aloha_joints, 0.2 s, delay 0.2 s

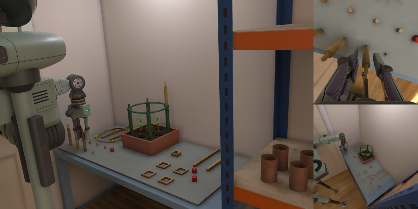R joints -87 97 83 113 81 94 145, 614 223 87, 0 0 -100, 14 -99 0, 30. Torso joints 618. Base. Camera -314 -734 543, 83 50 -25, 50 -87 -7
[-1.522, 1.687, 1.445, 1.977, 1.409, 1.638, 2.536, 0.25, 0.618, 0.000, 0.000, 0.000]

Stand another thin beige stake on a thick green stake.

[-1.522, 1.684, 1.451, 1.978, 1.415, 1.635, 2.535, 0.07, 0.618, 0.000, 0.000, 0.000]
